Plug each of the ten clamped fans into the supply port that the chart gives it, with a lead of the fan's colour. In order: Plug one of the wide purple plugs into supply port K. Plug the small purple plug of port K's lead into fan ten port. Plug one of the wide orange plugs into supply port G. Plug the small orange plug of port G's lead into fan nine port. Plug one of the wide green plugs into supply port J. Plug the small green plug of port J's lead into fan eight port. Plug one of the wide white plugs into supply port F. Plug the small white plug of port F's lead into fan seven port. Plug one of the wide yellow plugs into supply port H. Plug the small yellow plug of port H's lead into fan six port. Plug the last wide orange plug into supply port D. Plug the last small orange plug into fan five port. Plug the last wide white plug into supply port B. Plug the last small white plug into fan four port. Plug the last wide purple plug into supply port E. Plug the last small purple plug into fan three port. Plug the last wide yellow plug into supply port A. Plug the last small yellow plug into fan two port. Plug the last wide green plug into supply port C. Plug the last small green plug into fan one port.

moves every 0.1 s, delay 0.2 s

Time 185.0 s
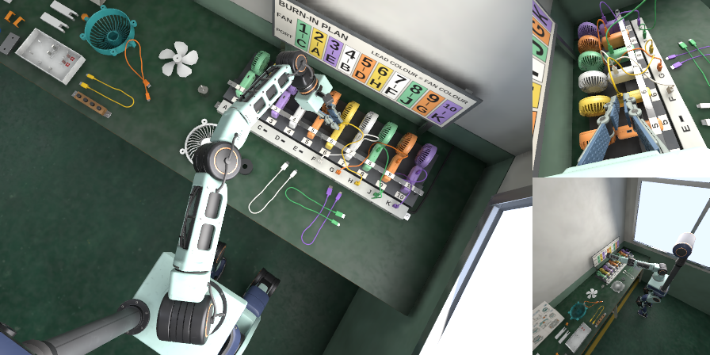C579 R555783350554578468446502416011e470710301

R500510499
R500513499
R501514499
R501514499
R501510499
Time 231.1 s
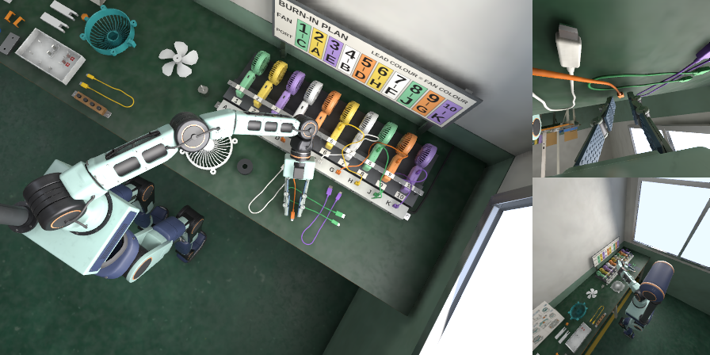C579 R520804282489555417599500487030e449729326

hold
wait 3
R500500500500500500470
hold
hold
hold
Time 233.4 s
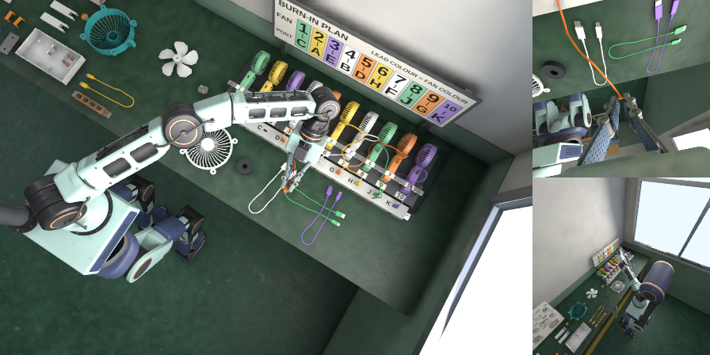C579 R513765303467581451582499443011e450698321

R485453546516531484500
R485454545514530482500e458437510
R486454544511529481500e450442512
R490456544509530479500e446450512
R497462542507530478500e448461512
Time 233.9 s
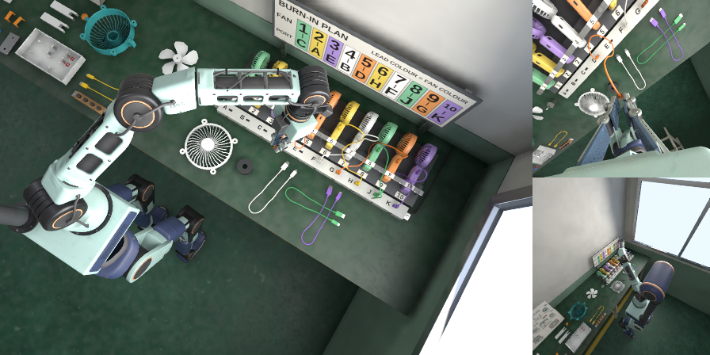C579 R505740327481598492538500408011e431665324

R508471541504530478500
R522483537501529478500
R537498532498528478500
R549513525496525479500
R556523520495522481500
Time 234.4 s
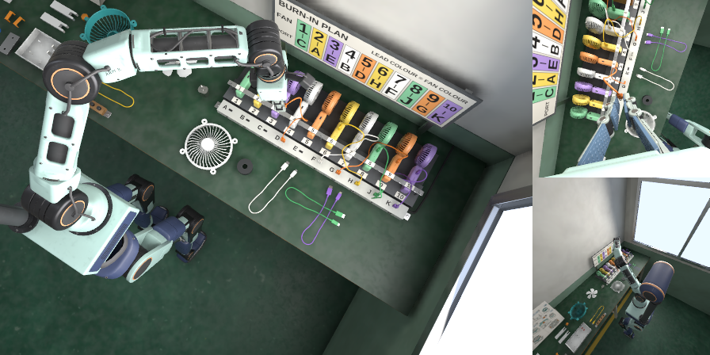C579 R513728347521598497484500401011e412657333

R558528516495520484500
R552533513495517486500
R542541512495513488500
R526546510496509492500
R511549508497505495500
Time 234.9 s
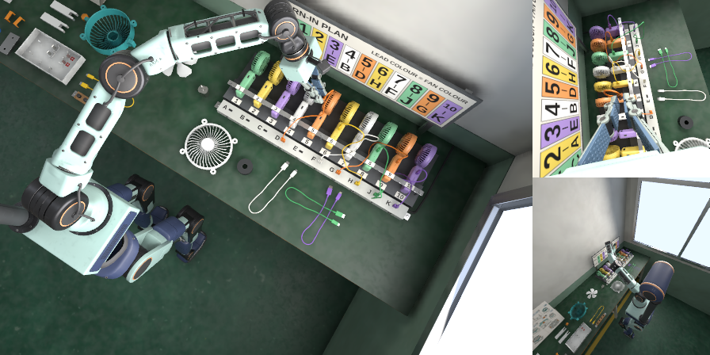C579 R540743356542588476451500413011e428685343

R501548506499502498500
R494546506e491522514
R493543505e490519512
R494540504
R496532502
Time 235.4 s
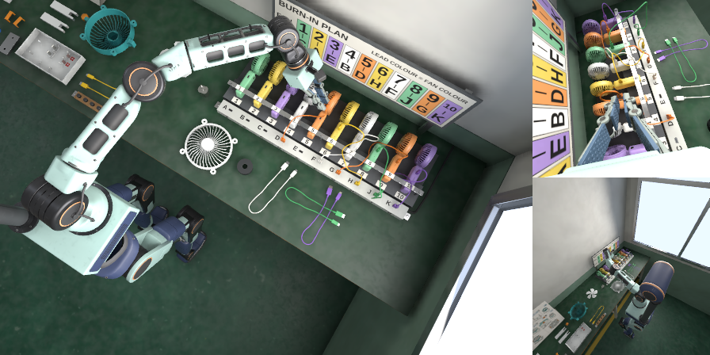C579 R541768360544585472446500416011e428700348

R498524500
R499516500
R500509500
R500505500
R500503500
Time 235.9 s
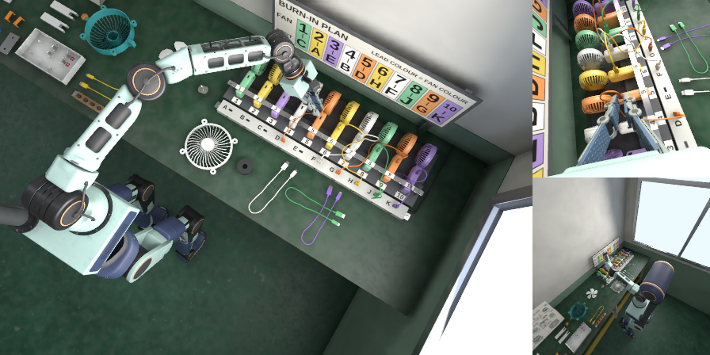C579 R540779361544585472446500416011e427705350

hold
hold
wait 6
R499504499500500497500
R499507498500500495500
R501507498
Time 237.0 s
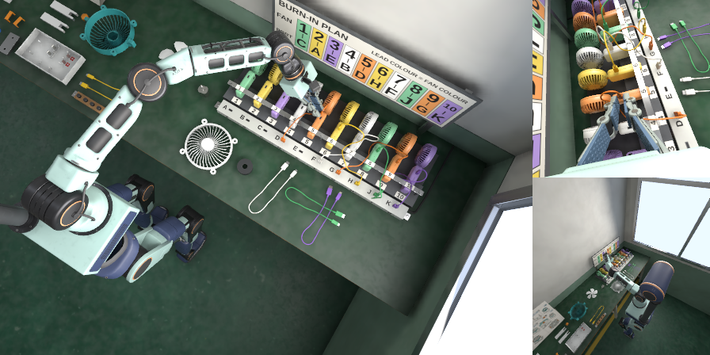C579 R540781360545585472446501416011e426705351

R503505498
R502504498
R500504499
R500507499
R500510499
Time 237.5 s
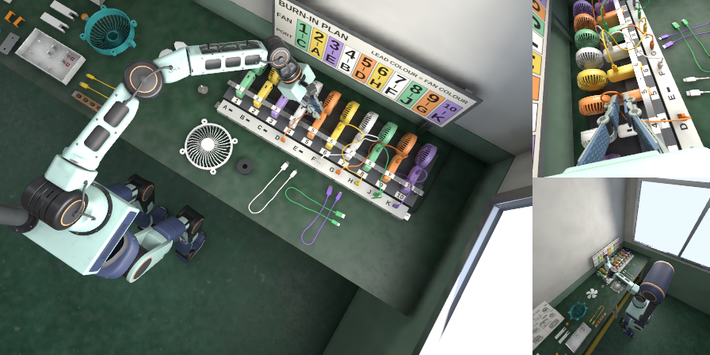C579 R540783360548583472447503415011e425706352

R500514499
R500516499
R501517499
R501514499
R500505500
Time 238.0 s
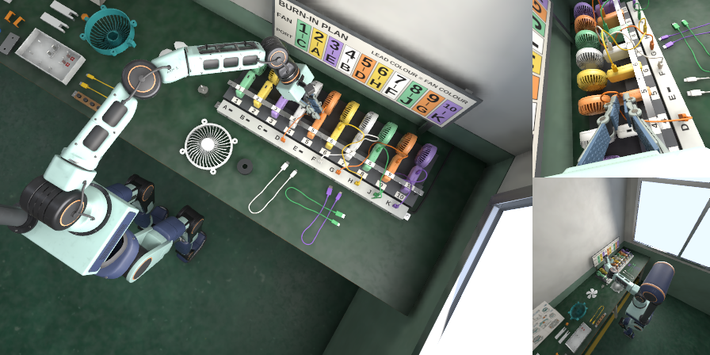C579 R540784360549582471447503416011e424708352

R501500499
R500499499
hold
R500499500
hold
